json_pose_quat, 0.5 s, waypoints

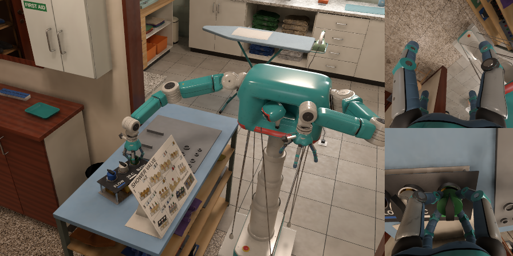R 402 -666 115, 1 1 -100, -47 88 1, 34, tips 0 -22 123, 24 0 122, 0 25 122, -23 0 122. L 396 140 390, 0 0 -100, 0 -100 0, 126, tips 0 73 123, 73 0 123, 0 -73 123, -73 0 123. Base. Camera 1730 190 1348, -77 -31 -55, -38 92 2
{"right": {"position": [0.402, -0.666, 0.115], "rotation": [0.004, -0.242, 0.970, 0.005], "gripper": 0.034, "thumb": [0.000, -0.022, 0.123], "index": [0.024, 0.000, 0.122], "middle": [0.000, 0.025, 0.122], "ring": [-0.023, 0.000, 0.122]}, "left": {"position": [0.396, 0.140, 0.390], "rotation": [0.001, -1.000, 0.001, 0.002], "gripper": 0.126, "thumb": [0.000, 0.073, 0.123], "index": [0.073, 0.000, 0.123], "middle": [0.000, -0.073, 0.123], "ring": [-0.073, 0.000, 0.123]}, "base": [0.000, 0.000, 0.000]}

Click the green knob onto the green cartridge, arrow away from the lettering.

{"right": {"position": [0.402, -0.666, 0.118], "gripper": 0.044, "thumb": [0.000, -0.027, 0.122], "index": [0.030, 0.000, 0.122], "middle": [0.000, 0.031, 0.122], "ring": [-0.029, 0.000, 0.122]}, "left": {"position": [0.396, 0.141, 0.390], "rotation": [0.001, -1.000, 0.001, 0.001]}, "base": [0.000, 0.000, -0.001]}
